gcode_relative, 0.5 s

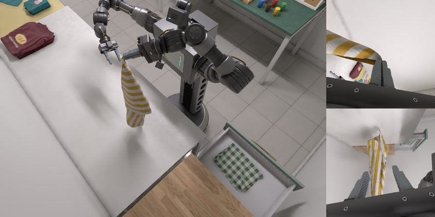R 423 -206 1165, 18 88 -45, -97 8 -22, 54. L 489 123 1524, 77 -56 -30, 24 -17 95, 2. Base. Camera 757 710 2197, -29 -39 -88, -77 64 -3

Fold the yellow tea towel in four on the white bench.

T1 G91 G1 X24.2 Y22.5 Z4.3 A1.9 B-0.1 C1.8 S50.9
T2 G91 G1 X0.0 Y0.0 Z0.0 A0.0 B0.0 C0.0 S0.0
